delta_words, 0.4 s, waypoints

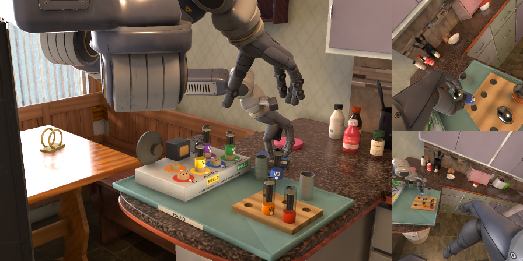R 107 190 807, -10 96 25, 91 -2 42, 96, tips 15 -12 123, 21 106 124, 4 106 125, -13 107 122, -28 104 102. L 223 445 1219, 0 100 0, -89 0 -45, 23, tips 15 -27 124, 24 -66 125, 6 -66 125, -10 -40 59, -21 -40 54. Base. Camera 603, 0 30 95, 100 0 0

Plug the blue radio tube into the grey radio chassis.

R away 1 tipaway 0t500500500 L left 59 up 14 away 66 ccw 21 close 16t502481494i498511497m499508497r500499498l500499498 B499500500
